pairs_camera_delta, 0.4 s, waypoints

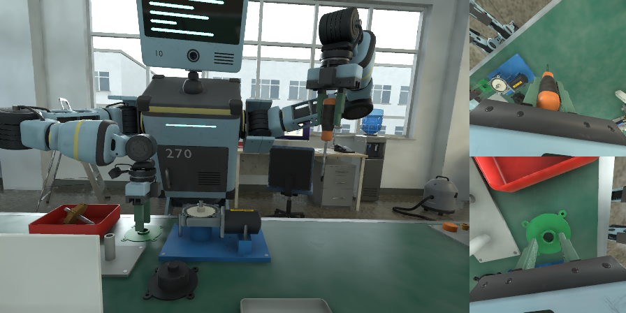R -253 182 654, -4 99 14, -3 -14 99, 42. L 226 -87 571, -5 99 16, 72 14 -68, 29. Base. Camera 318, 4 -99 -15

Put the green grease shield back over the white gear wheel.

R: position x=-1 y=+16 z=+3 rotation rx=+0.4 ry=+0.0 rz=-0.6 | L: position x=+0 y=+0 z=+0 grip=-29 | base forward=+0 left=+0 turn_left=+0.0
